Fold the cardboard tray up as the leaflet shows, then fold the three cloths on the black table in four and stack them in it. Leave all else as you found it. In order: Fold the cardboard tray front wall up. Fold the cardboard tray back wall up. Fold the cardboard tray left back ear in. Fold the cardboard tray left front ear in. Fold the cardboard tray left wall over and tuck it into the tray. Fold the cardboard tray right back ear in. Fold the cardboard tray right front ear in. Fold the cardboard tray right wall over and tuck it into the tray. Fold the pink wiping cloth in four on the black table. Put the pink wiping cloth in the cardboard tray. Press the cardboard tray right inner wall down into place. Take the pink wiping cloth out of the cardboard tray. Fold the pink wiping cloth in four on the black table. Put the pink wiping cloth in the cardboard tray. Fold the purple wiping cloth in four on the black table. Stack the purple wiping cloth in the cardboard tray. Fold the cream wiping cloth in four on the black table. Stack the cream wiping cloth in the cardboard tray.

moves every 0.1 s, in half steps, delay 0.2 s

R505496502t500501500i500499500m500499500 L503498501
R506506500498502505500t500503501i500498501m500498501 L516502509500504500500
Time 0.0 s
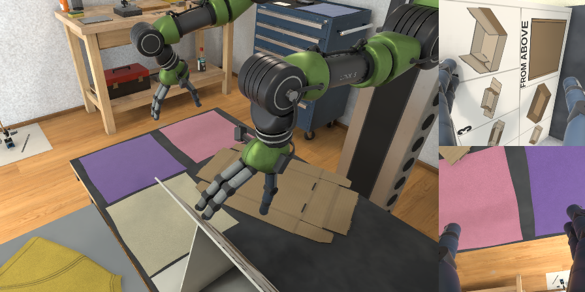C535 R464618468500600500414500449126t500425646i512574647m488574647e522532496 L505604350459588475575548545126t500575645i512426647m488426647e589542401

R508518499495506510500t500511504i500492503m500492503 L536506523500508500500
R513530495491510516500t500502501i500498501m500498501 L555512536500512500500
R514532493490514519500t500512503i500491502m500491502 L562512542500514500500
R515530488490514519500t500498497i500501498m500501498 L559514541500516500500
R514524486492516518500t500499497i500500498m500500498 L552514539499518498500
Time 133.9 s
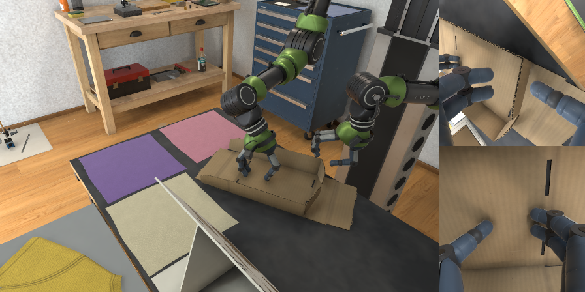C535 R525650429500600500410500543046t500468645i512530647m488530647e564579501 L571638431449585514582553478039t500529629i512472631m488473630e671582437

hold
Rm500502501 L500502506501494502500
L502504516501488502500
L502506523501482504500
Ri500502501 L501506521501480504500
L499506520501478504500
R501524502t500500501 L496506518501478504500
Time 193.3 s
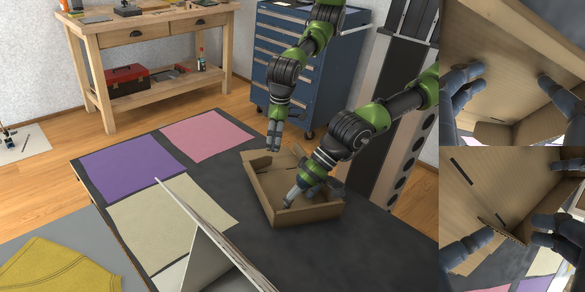C535 R537636439486581443479442422040t500471630i512528631m488528631e586564526 L549650402486597521423503437064t500541645i512460647m488460646e644564433

R560486538500528500500
R557490535499528498500
R553496530499526498500
R547502526499524498500
R543508521500520500500
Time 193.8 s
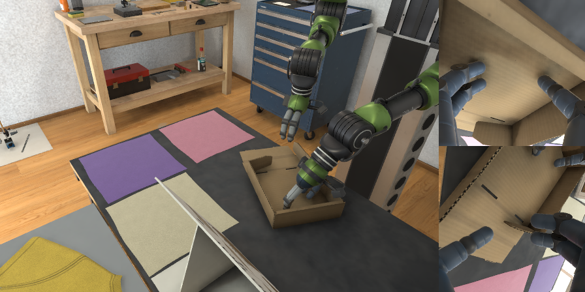C535 R550633447473581448462442428041t500471630i512528631m488528631e592563540 L549650402486597521423502437064t500541645i512460647m488460646e644564433

R540512518500520500500
R535518515500518500500
R527520511500518500500 Li500496502
R519522506500514500500
R511524502499510498500
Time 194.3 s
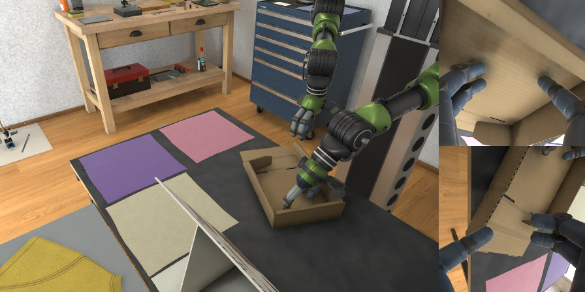C535 R558635452465581453452441435041t500471630i512528631m488528631e592561547 L549650402486597521423502437064t500541645i512460647m488460646e644564434

R506526500
R502526499 L508526506
R500530500
R499530498 Li500496503
R500528500
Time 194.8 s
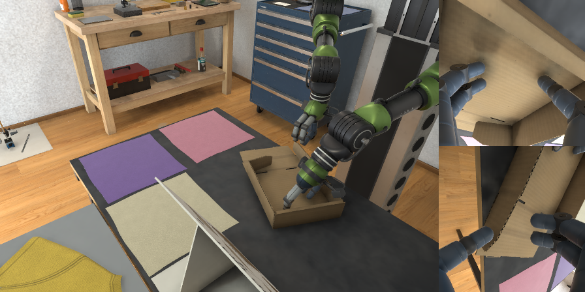C535 R561640452463581455448442438041t500471630i512528631m488528631e592561547 L549650402486597521423502437064t500541645i512460646m488460646e644564434

R499516498
hold
hold
hold
R491500499502498499500
R482500498500494500500 Li500495504
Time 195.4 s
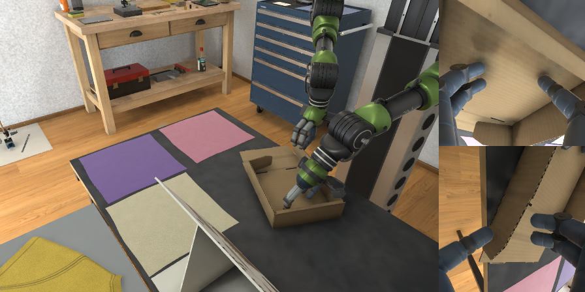C535 R561644452463581455448442438041t500471630i512528631m488528631e591562546 L549650402486597521423502437064t500541645i512460646m488460646e644564433

R477500495500488500500
R477502495500480500500
R478502493500474500500
R478502491500470500500
R478500487500468500500
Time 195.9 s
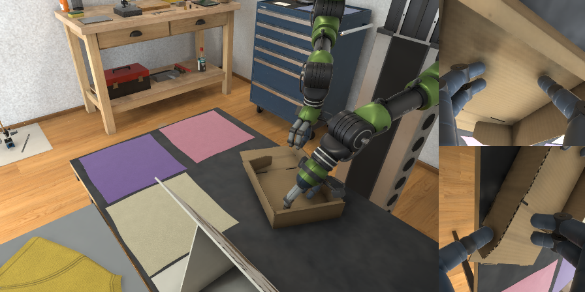C535 R557644452467581452453442434041t500470630i512528631m488528631e592562545 L549650402486597521423503437064t500541645i512460646m488460646e644564433

R477500483501466502500
R476500479501464502500t500501500
R477500476501464502500
R480500473500464500500
R483500470500462500500
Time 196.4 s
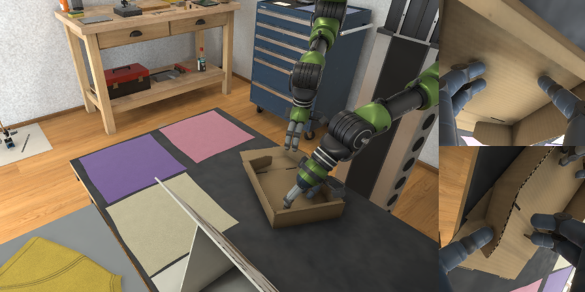C535 R553644449480581445471441424041t500470630i512528631m488528631e592562541 L549650402486597521423503437064t500541645i512460646m488460646e644564433

R485500469500462500500
R489500468500462500500
R492500467500462500500 Li500494503
R494500466500462500500
R499502467500462500500
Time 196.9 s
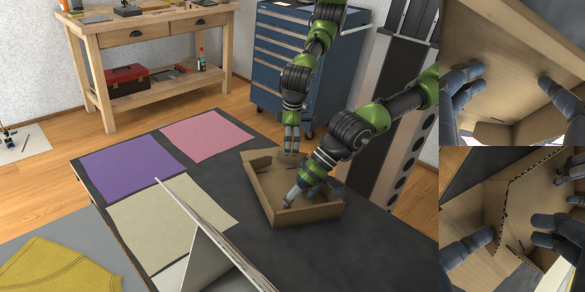C535 R550645442496581441493441419040t500471630i512528631m488528631e590563534 L549650402486597521423503437064t500541645i512460646m488460646e644564433

R502500465500462500500t500501499
R507500466500462500500
R511500464500462500500
R514500467500464500500
R515500469500464500500
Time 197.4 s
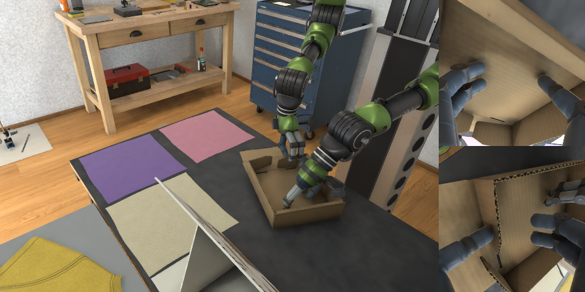C535 R551645435513581443517441421040t500471629i512528631m488528631e586563526 L549650402486597521423503437064t500541645i512460646m488460646e644564433

R516500473500466500500
R519500476500466500500
R520500478500468500500t500499501
R521500482500470500500
R520500484500476500500
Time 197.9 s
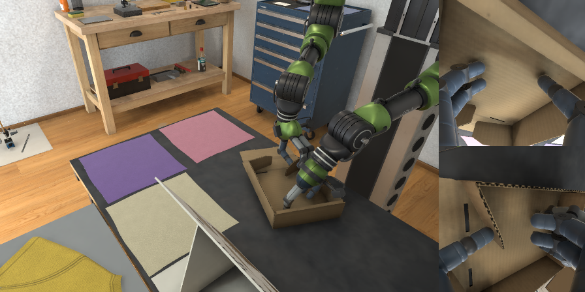C535 R555644429528581448537441428040t500471629i512528631m488528631e582563519 L549650402486597521423503437064t500541645i512460646m488460646e644564433

R517500488500480500500
R512500492
R505500496500492500500
Li500495503
hold
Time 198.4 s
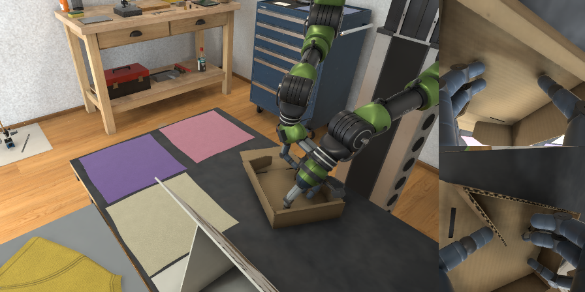C535 R559644427535581453548441435041t500470630i512528631m488528631e581563516 L549650402486597521423503437064t500541645i512460646m488460646e644564433

Rt500501500
hold
L508526506
hold
hold
Rt500500499
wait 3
Li500496503
Rt500501500
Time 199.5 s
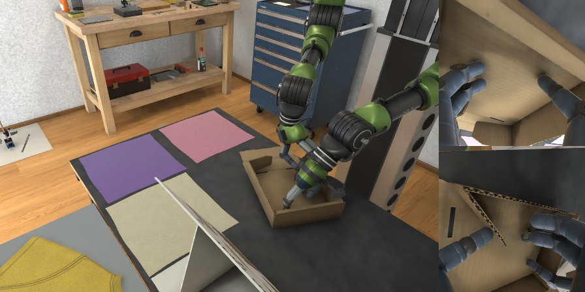C535 R559644427536581453548441435040t500471629i512528631m488528631e581563516 L549650402486597521423503437064t500541645i512459646m488460646e644564433

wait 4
Rt500500501
hold
hold
Li500497503
hold
hold
R491500505500504500500
R484500514500506500500
R476498523500508500500
R477494530500508500500t500500499
R475486537500514500500
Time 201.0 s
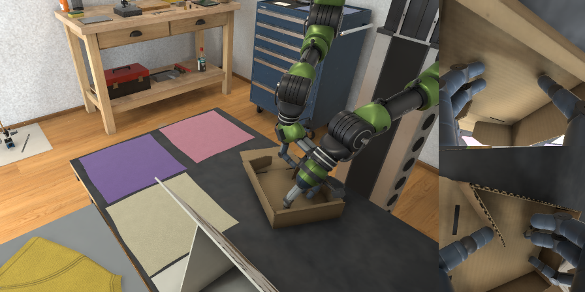C535 R557644428535581453547441434040t500471630i512528631m488528631e581563516 L549650402486597521423503437064t500541645i512459646m488460646e644564433

R476476540500522500500
R475472543500528500500
R476472547500528500500
R481480549500526500500
R489490553500524500500
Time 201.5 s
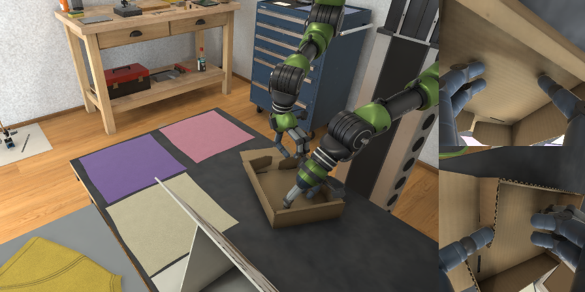C535 R551640436528581448537441428040t500471629i512528631m488528631e584563523 L549650402486597521423503437064t500541645i512459646m488460646e644564433

R501498557502524499500
R511502562502524499500
R519502565500524500500 Li500498502
R525502565500522500500
R526502561500522500500
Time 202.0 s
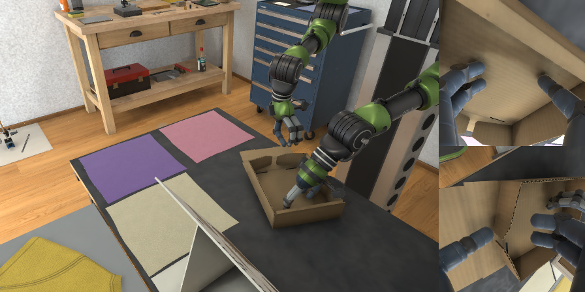C535 R550638448518581444523441422040t500471629i512528631m488528631e591563534 L549650402486597521423503437064t500541645i512459646m488460646e644564433

R526504555500522500500 Li500498503
R525510546500520500500
R523518541500514500500
R524530536500510500500
R522538532500510500500
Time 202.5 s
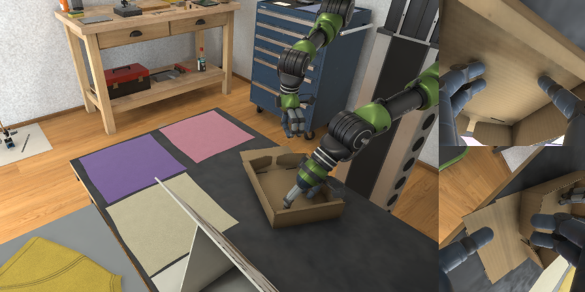C535 R556639461509581442511441420040t500471629i512528631m488528631e599561546 L549650402486597521423503437064t500541645i512460646m488460646e644564433

R518544526500510500500 Li500497504
R513546519500510500500
R508544510
R503544503
R499542498
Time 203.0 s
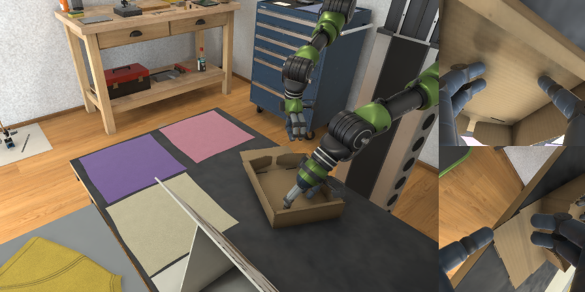C535 R560648467504581441505441419040t500471629i512528631m488528631e602559551 L549650402486597521423503437064t500541645i512460646m488460646e644564433

R496538495
R496526495
hold
hold
R499502498 Li500496503
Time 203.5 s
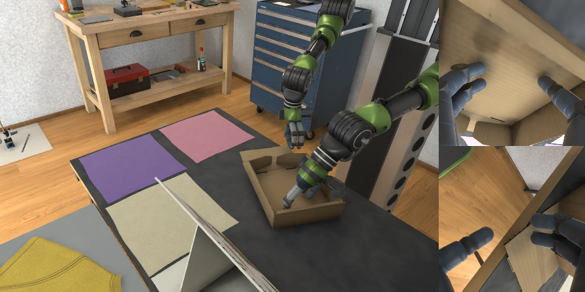C535 R560655467504581441504441419040t500471629i512528631m488528631e601560549 L549650402486597521423503437064t500541645i512460647m488460646e644564433

hold
R499500496
R491500486
R483500476
R478500469
R480498473
R485492482
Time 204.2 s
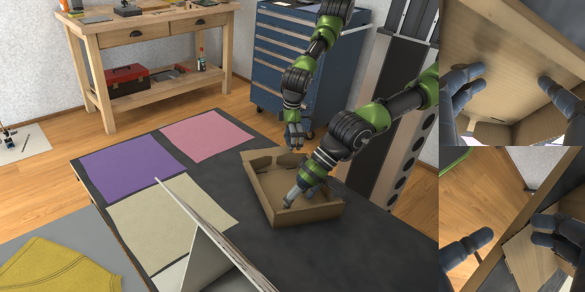C535 R558656465504581441504441419040t500471629i512528631m488528631e599561547 L549650402486597521423503437064t500541645i512460647m488460646e644564433

R493486492
R499480496
R499478498
R499478496t500500501
R496478495
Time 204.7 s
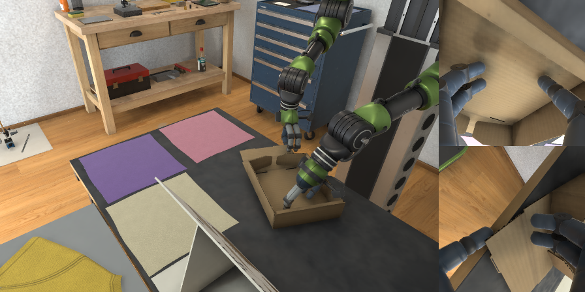C535 R556654462504581441504441419040t500471629i512528631m488528631e598561544 L549650402486597521423503437064t500541645i512460646m488460646e644564433

R493476492
R488472489
R485468486503498501500
R481464483t500502499
R480462480500494500500
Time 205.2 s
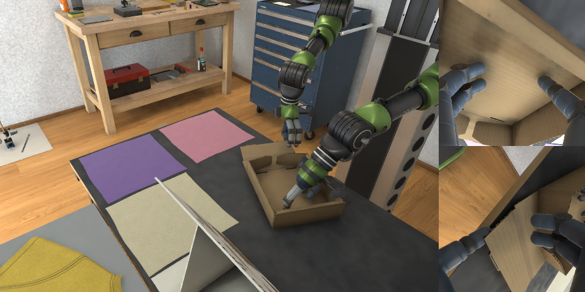C535 R555648461504581441504441419041t500470630i512528631m488528631e598561545 L549650402486597521423503437064t500541645i512460647m488460646e644564433

R479460478500494500500
R478460474500494500500
R478460469500494500500t500503499
R479462465500494500500t500504498
R482464462500494500500
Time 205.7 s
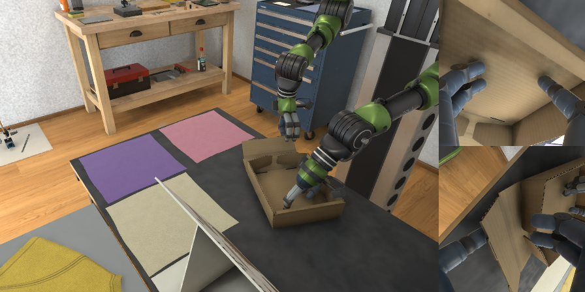C535 R551640457506581442507441419042t500469630i512528631m488528631e597562543 L549650402486597521423503437064t500541645i512460647m488460646e644564433

R483464459500494500500 Li500496502
R483466457500494500500t500504498
R484470455500494500500
R483474453500494500500 Li500496503
R484478450500494500500
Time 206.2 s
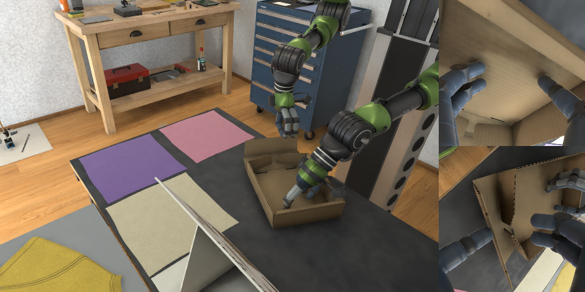C535 R548633450508581442511441420041t500471629i512528631m488528631e593563537 L549650402486597521423503437064t500541645i512460646m488460646e644564433

R486482450500494500500t500502500
R487486452500494500500t500499501
R486490454500494500500
R485492457500494500500t500498501
R485496459500494500500
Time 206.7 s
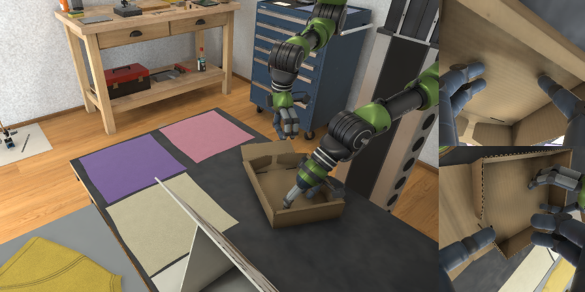C535 R545628439510581442514441420038t500473628i512528631m488528631e588563529 L549650402486597521423503436064t500541645i512459646m488460646e644564433

R490498472
R495500485
Li500497504
hold
hold
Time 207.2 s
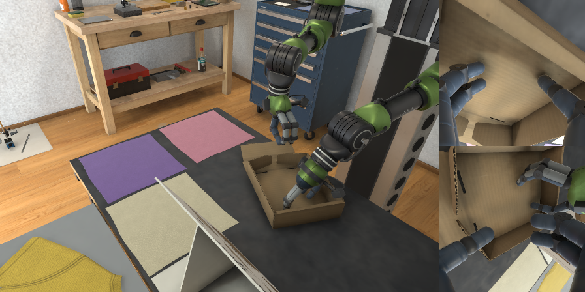C535 R542627432512581443517441421040t500471629i512528631m488528631e583563523 L549650402486597521423503436064t500541645i512459646m488460646e644564433

R496502529
R488504555
R484508576
R484510576
R485512571
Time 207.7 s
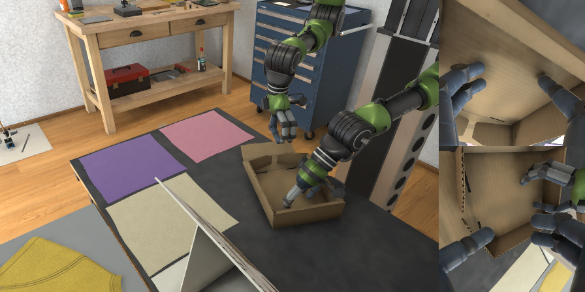C535 R541627436513581443517441421040t500471629i512528631m488528631e585563525 L549650402486597521423503436064t500541645i512459647m488460646e644564433

R487516564 Li500497503
R488518555
R490522548
R490526544
R491530539
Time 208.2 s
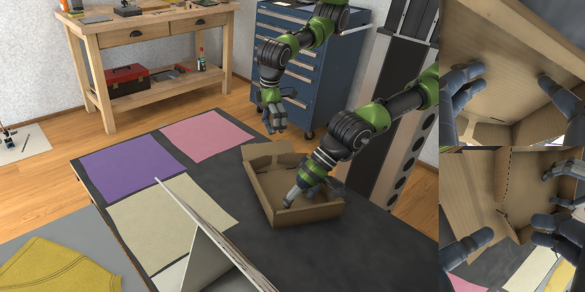C535 R538630451513581442517441421040t500471629i512528631m488528631e591563533 L549650402486597521423503437064t500541645i512460647m488460646e644564433

R491536535
R494542532
R494544524
R495546517
R496546508 Li500497502
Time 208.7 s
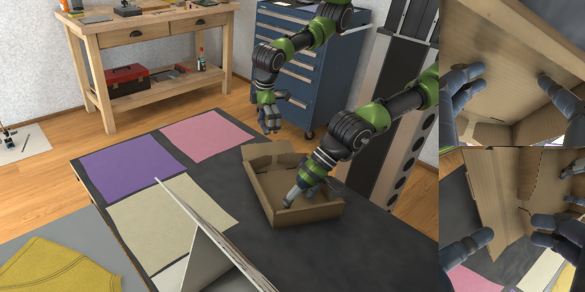C535 R536636460513581442517441421040t500471629i512528631m488528631e594563535 L549650402486597521423503437064t500541645i512460647m488460646e644564433

R498546501
R501542496
R502536493
R504524486503500501500
R505514479
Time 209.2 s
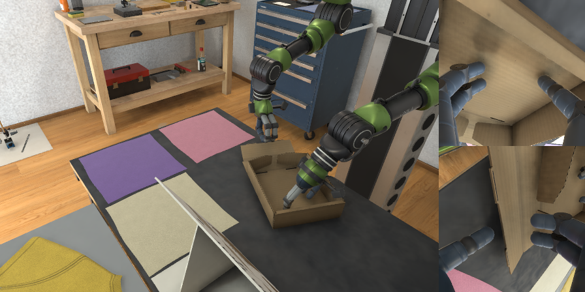C535 R536646462513581442517441421040t500471629i512528631m488528631e593563533 L549650402486597521423503437064t500541645i512460646m488460646e644564433

R506506470504500501500
R508504468
R506502468504500501500 Li500497503
R504504471507500502500
R505502473510500503500
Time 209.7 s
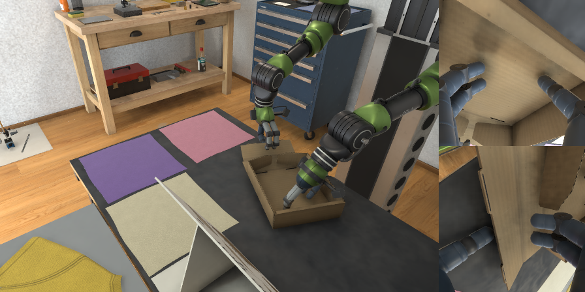C535 R537650457512582444517443420040t500471629i512528631m488528631e590563531 L549650402486597521423503437064t500541645i512460646m488460646e644564433

R506502475511500502500
R505502477511500500500
R503502480509500501500
R504502482509500501500 Li500498504
R503502484510500503500
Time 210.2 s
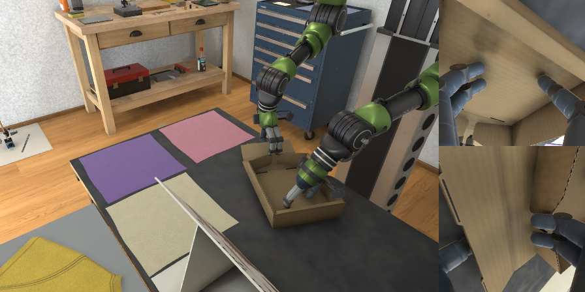C535 R538650452511586450518448416040t500471629i512528631m488528631e586564527 L549650402486597521423503437064t500541645i512460646m488460646e644564433

R502502489
hold
hold
R499500498
hold
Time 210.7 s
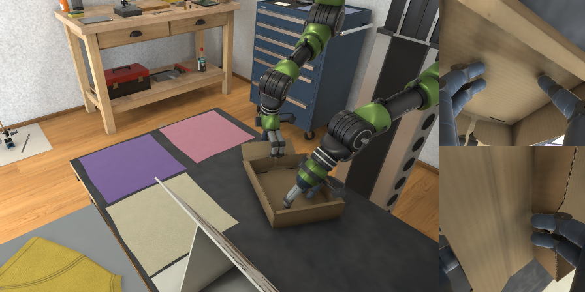C535 R539651449510588454519453414040t500471629i512528631m488528631e584563524 L549650402486597521423503437064t500541645i512460647m488460646e644564433

R499500498502500499500
R499498496506500500500
R499496496511500502500
R498492494518500504500 Li500497503
R500490494525500506500
R499490492527500505500
R501490491530498506500
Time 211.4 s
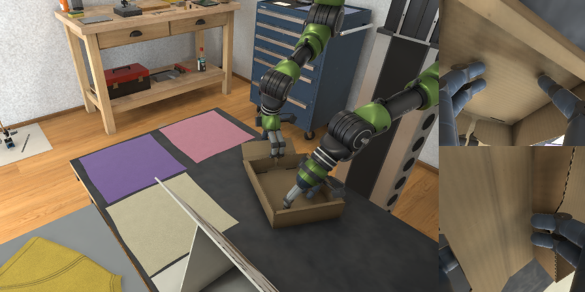C535 R538650449509591459519458411040t500471630i512528631m488528631e583563523 L549650402486597521423503437064t500541645i512460647m488460646e644564433

R501490491530500506500
R500488489530500506500
R500490489527500505500
R501490491525500504500 Li500497502
R501488491522500503500
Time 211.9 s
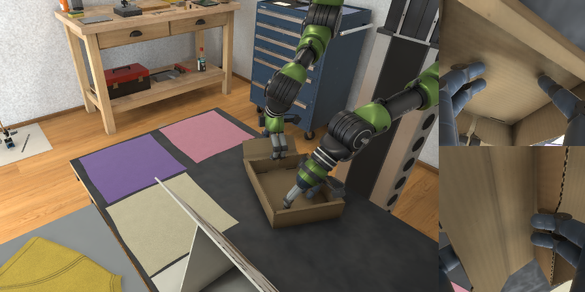C535 R539648448504598479521479405041t500470630i512528631m488528631e579562514 L549650402486597521423503437064t500541645i512460647m488460646e644564433

R502486489518500504500
R502486489514500504500t500502499
R502486487510500503500
R502486489504500501500t500503499 Li500498503
R502484489499500498500
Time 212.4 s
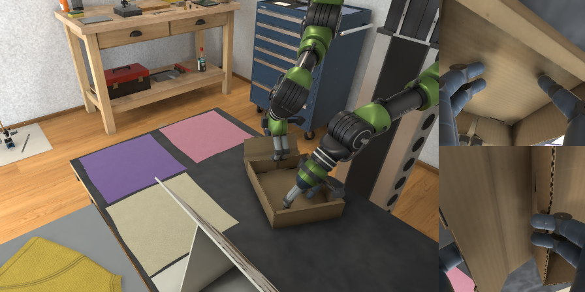C535 R539646446501600494521494402041t500470630i512528631m488528631e576560506 L549650402486597521423503437064t500541645i512459646m488460646e644564433

R501488491
R501494496t500503499
hold
hold
R501496497498500501500
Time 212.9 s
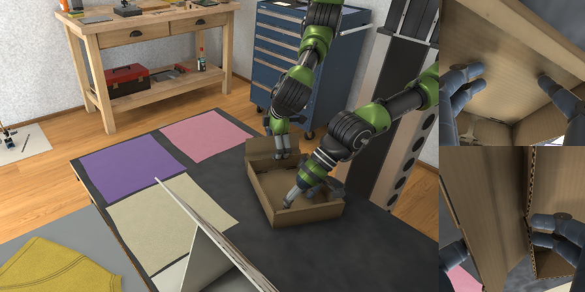C535 R539643444502600495521495402041t500470630i512528631m488528631e576560504 L549650402486597521423503437064t500541645i512459646m488460646e644564433

R501492497496500499500
R502488495493500498500 Li500499504
R502486495491500499500
R502486493491500499500t500503498
R502488493491498499500
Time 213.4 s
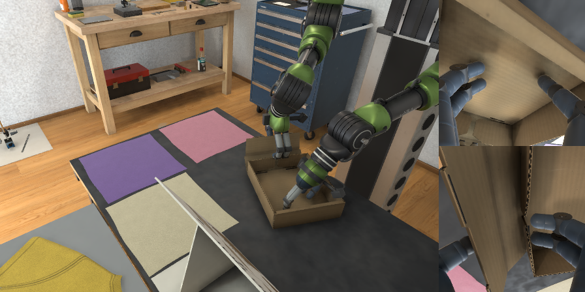C535 R539642444502600492521492403040t500471630i512528631m488528631e576560505 L549650402486597521423503437064t500541645i512459646m488460646e644564433

R502488493490498497500
R502488493489500498500
R501488491489500498500t500501500
R502490493489500498500
R501488491490500497500
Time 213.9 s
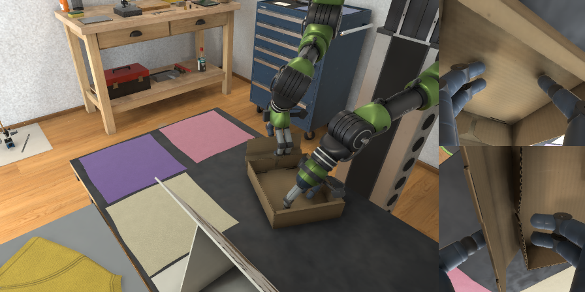C535 R540639442503599484521484404039t500472629i512528631m488528631e578561509 L549650402486597521423503437064t500541645i512460647m488460646e644564433

R501488491489500498500
R501488491489500498500
R502490493489500498500t500501500 Li500498503
R501490491489500498500
R501490491489500498500
